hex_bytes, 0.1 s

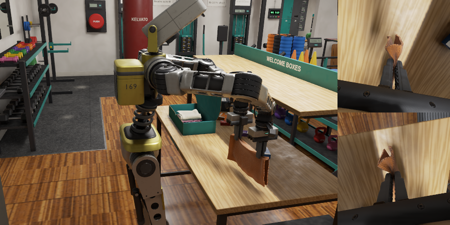R 389 589 1180, 0 100 0, -95 0 -31, 6. L 333 589 1359, 0 100 0, 95 0 32, 6. Base. Camera 750, 1 33 94, 100 -2 0

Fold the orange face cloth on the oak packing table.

81A7FD8028077F783FF637EB8307FF7F27FA852F64800800800
